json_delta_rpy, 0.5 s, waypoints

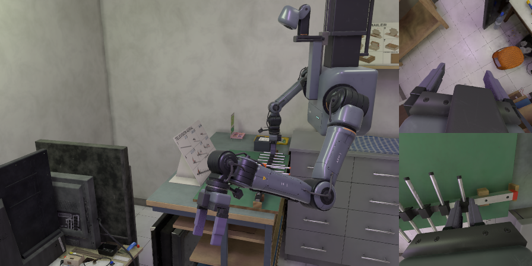R 172 -553 70, 0 0 -100, -25 -97 0, 19. L 524 622 243, 21 42 -88, 53 -81 -27, 94. Base. Camera 473 1399 769, 8 -96 -28, -100 -8 -2

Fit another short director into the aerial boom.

{"right": {"position": {"x": 0.3, "y": -0.3, "z": 10.6}, "rotation": {"roll": -0.1, "pitch": 0.0, "yaw": 0.0}, "grip": 0.36}, "left": {"position": {"x": -0.1, "y": -0.6, "z": -0.4}}}
